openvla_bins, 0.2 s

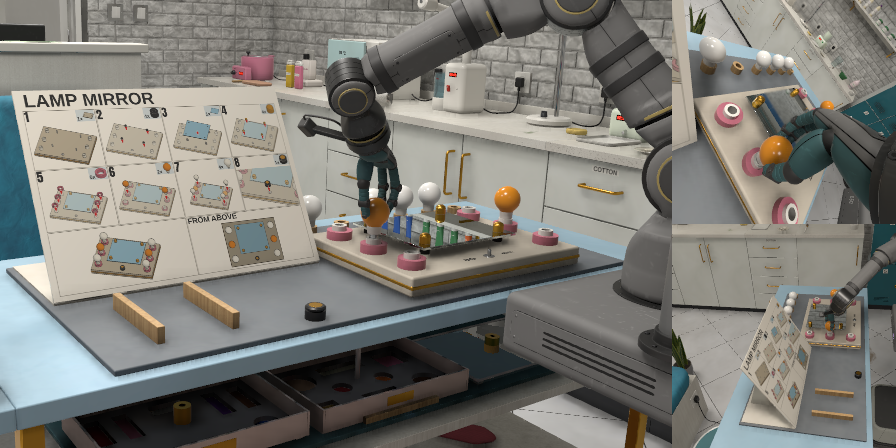R 60 -24 1288, -5 97 25, 58 -17 80, 36, tips 13 14 104, 20 63 106, 4 63 105. Base. Camera 1234, 4 -97 -24

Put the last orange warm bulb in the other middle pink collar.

128 129 128 125 102 121 72 127 118 130 129 134 129 128 133 129 128 128 128
